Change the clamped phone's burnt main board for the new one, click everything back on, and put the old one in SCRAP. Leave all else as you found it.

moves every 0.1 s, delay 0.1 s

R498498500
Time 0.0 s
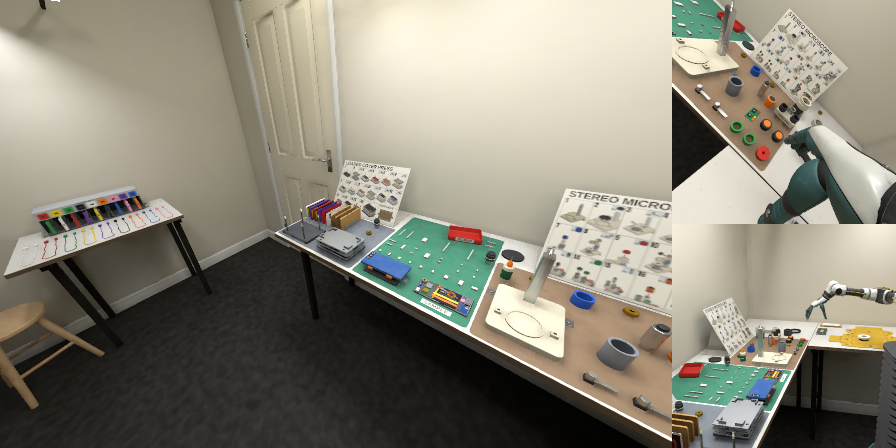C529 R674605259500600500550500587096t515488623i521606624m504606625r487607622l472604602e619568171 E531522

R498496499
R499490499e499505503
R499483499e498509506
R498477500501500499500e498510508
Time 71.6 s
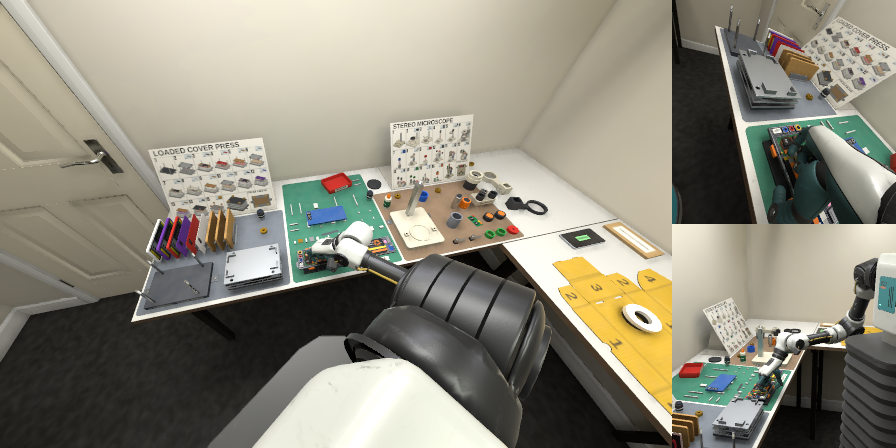C549 R493673353493599488414500552028t516517607i516577608m506543574r490541566l479539559e577618294 E453549

R498497500
R497495499
R496493499
R495492498
R496494499
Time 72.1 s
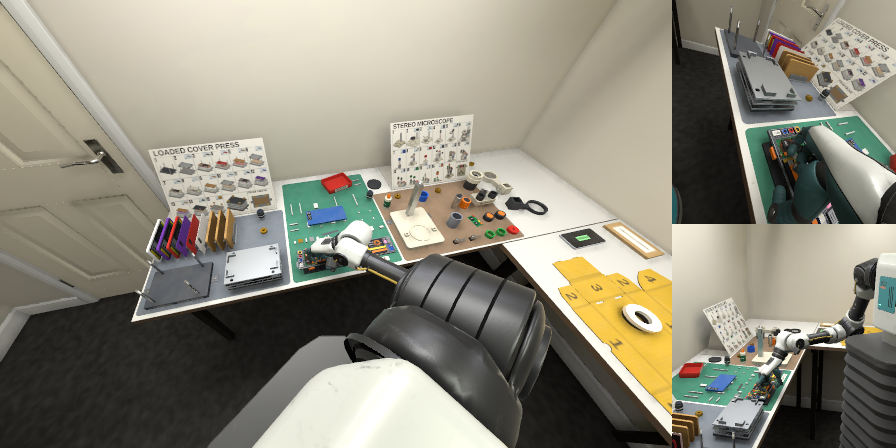C549 R493672353493599488414500552028t516517607i516577607m506543574r490541566l479539559e577618294 E453549

hold
hold
R497493501500504500500
R495489502500508500500
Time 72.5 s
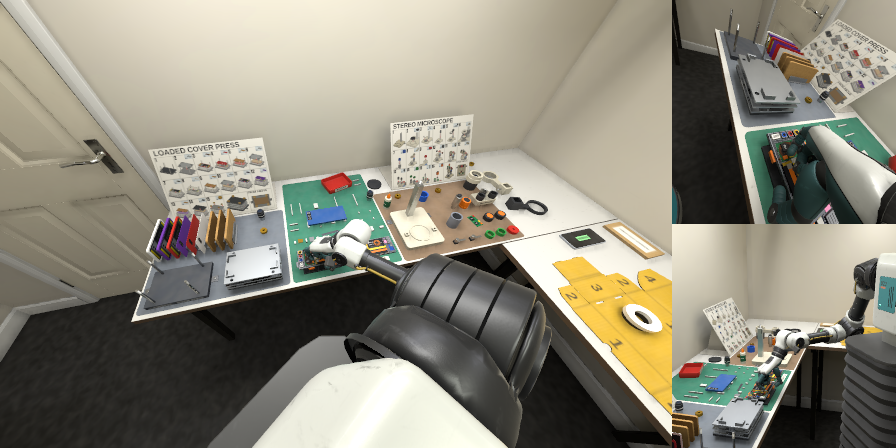C549 R492671353493599488414500552028t516517607i516577607m506543574r490541566l479539559e577618294 E453549

R490490505499517501500
R486495508498525502500
R483498510498530502500
R482499511498532502500
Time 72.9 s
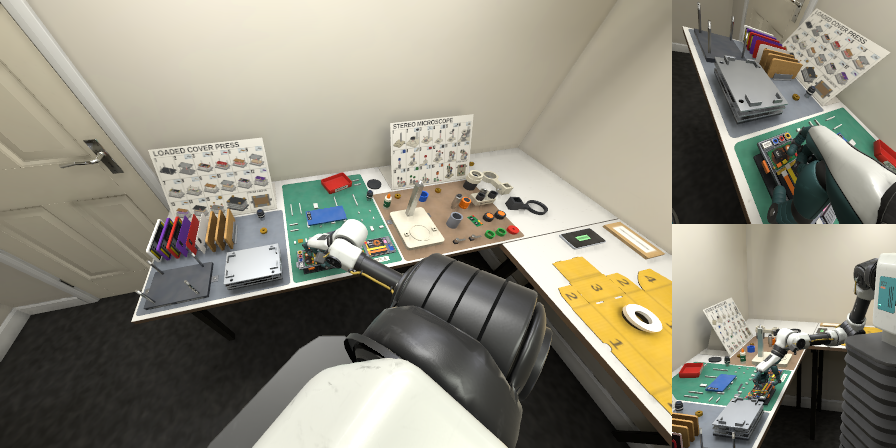C549 R489668355489599488427500569028t516517607i516577607m506543574r490541566l479539559e571622290 E453549

R482499511499532502500
R483500510499530501500
R487504508499523501500
R491508505499515500500
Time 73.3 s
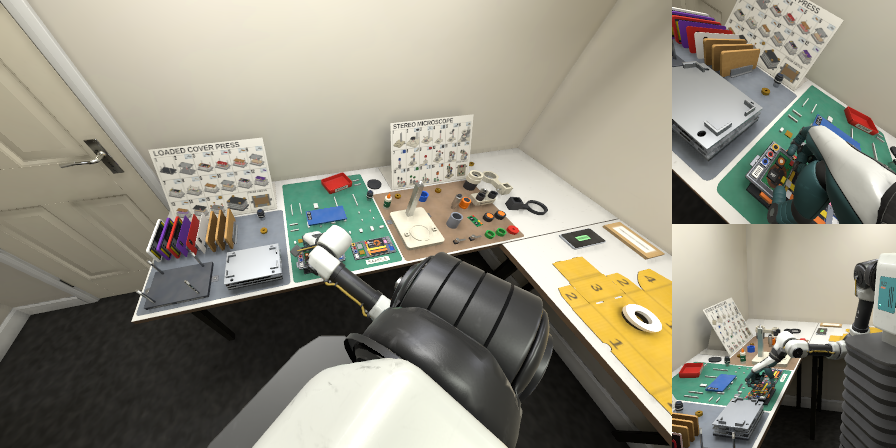C549 R482668359481598492463500593028t516517607i516577607m506543574r490541566l479539559e553632281 E453549

R496509502500507500500
R499507500
hold
R500501499
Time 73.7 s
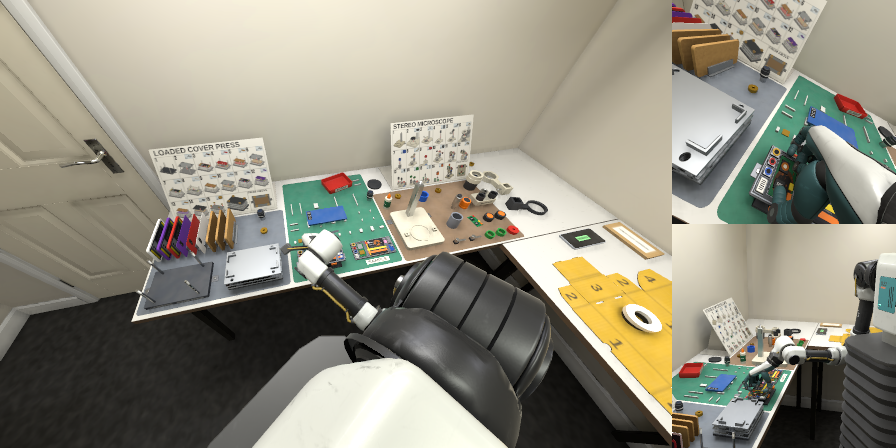C549 R480671361480598494476501597028t516517607i516577607m506543574r490541566l479539559e547633278 E453549

hold
hold
hold
R499501499
R499502499
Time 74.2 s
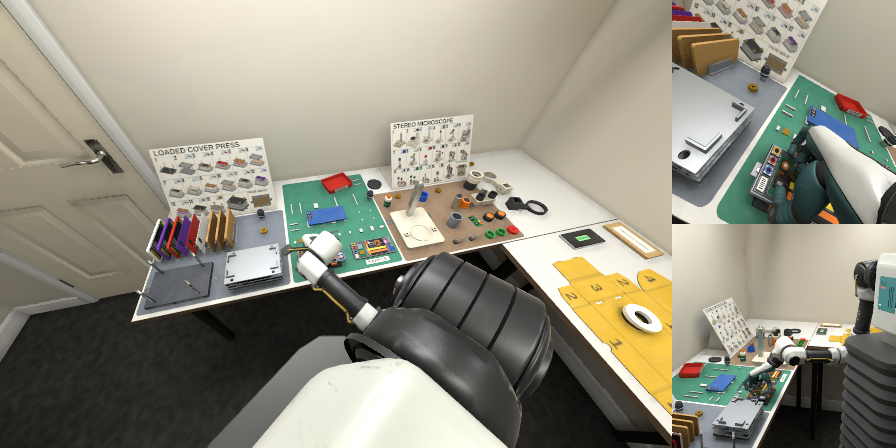C549 R480672361480598494476501597028t516517607i516577607m506543574r490541566l479539559e547633278 E453549

R499504499
R499503499
R500503499
R500502499
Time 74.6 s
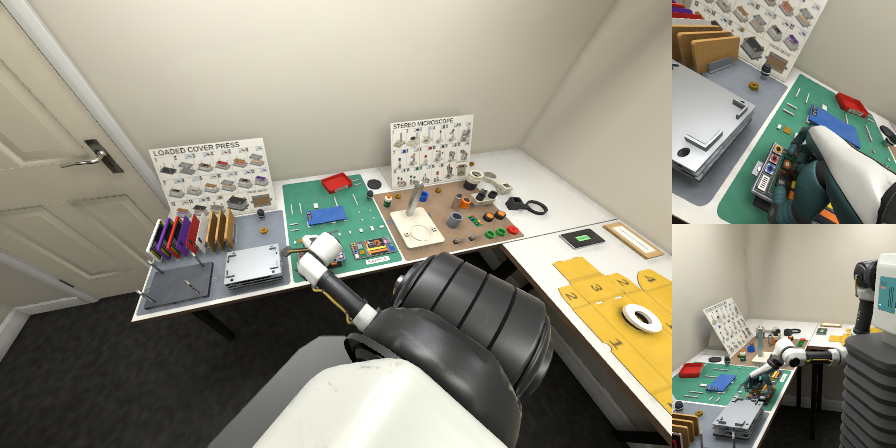C549 R480674361480598494475501597028t516517607i516577607m506543574r490541566l479539559e546633278 E453549

hold
Rt500499500
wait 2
Rt501505500i501495500
hold
